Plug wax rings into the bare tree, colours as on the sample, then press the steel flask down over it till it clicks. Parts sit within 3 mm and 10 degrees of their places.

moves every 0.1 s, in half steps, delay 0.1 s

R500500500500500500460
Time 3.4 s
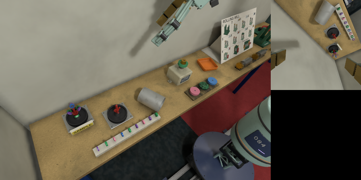C551 R522578388445584500482488402176e657440349

R501504498505490499460
R502512497515476497460
R502524492532454493500
R505534487547430490460
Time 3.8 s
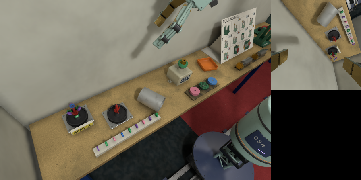C551 R523580388446584500494496400161e657440350

R506540485555414488460
R508540486555408488469
R508540486554406487500
R508542486552406486500
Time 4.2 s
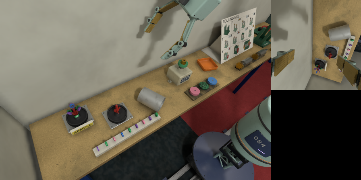C551 R524587385452587502546527415135e652441350

R506542485550406485500
R506540485548406484500
R508540486546406485500
R506540485543406486500
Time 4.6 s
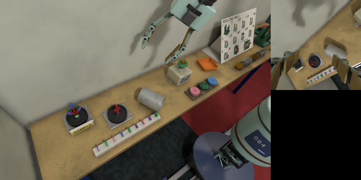C551 R525597382459591505590541488108e646443349

R506540485542408487500
R508540486542408487500
R509542484542404487500
R508542486543402486500
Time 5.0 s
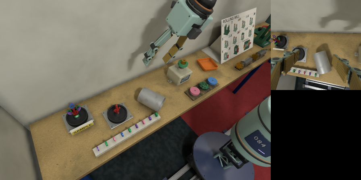C551 R527605379464593507577525559108e640445349

R508540486542402487500
R506540485542400487500
R508542486542402487500
R506540485542404487500
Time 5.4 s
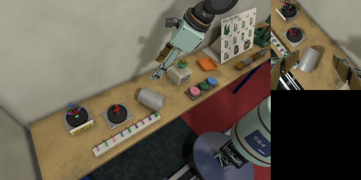C551 R528613376466593511526499596108e635447348

R507538483539410488500
R507534488536422491500
R506528490530434492500
R505522491527444493500
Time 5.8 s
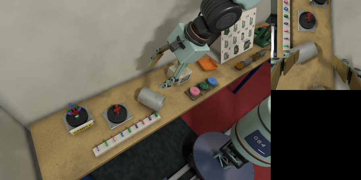C551 R530622373465592516456469584108e629449346

R504520493523452492500
R504518493519458495500
R503516495518464497500
R503516495518466497500
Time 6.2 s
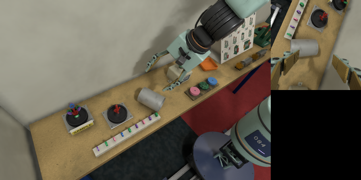C551 R531626372463591518430460558108e626450345

R501516494519464495500
R501516494517464494500
R503514495517466494500
R503516495519466495500
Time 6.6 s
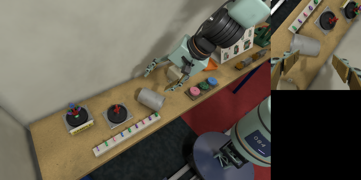C551 R531629370461590520416457533108e624451344

R503518495522460494500
R504520493527454493500
R505524491531446490500
R507532488539432488500
